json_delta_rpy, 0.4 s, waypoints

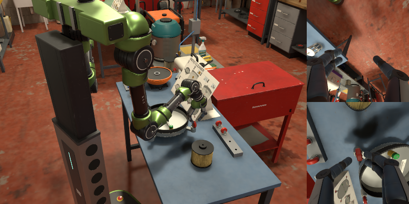R 495 -228 138, -8 6 -100, -88 47 10, 28, tips 0 -23 145, 12 22 147, -12 23 147. L 300 609 270, 13 8 -99, -42 91 2, 74, tips 0 46 146, 12 -45 147, -12 -45 146. Base. Camera -536 -1009 1099, 56 62 -55, 73 -68 -2

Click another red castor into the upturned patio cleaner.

{"right": {"position": {"x": 46.7, "y": -43.9, "z": 19.4}, "rotation": {"roll": -0.7, "pitch": -0.8, "yaw": -33.9}, "grip": 0.30, "thumb": {"thumb_x": 0.0, "thumb_y": -4.6, "thumb_z": 0.4}, "index": {"index_x": 0.0, "index_y": 4.9, "index_z": 0.0}, "middle": {"middle_x": 0.0, "middle_y": 4.0, "middle_z": -0.1}}, "left": {"position": {"x": 0.1, "y": -0.1, "z": 0.2}, "thumb": {"thumb_x": 0.0, "thumb_y": -0.3, "thumb_z": -0.3}, "index": {"index_x": 0.0, "index_y": -0.4, "index_z": 0.0}, "middle": {"middle_x": 0.0, "middle_y": -0.3, "middle_z": 0.0}}, "base": {"forward": 0.0, "left": -0.3, "turn_left": 0.0}}
